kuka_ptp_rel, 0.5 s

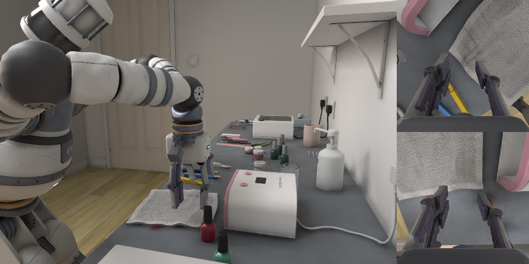R joints 139 52 61 104 -75 -78 -21, 429 -249 823, 1 3 -100, 93 -38 0, 48. L joints 133 2 68 83 -75 -62 14, 464 -74 823, 22 -14 -97, -88 -45 -13, 42. Torso joints 385. Camera 408 -841 1096, 7 98 -21, 100 -7 -2

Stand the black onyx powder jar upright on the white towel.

R: PTP_REL {A1 4.09, A2 1.63, A3 -1.88, A4 5.53, A5 0.77, A6 -0.70, A7 19.80}
L: PTP_REL {A1 5.84, A2 13.85, A3 -4.45, A4 12.45, A5 -6.83, A6 4.52, A7 16.99}
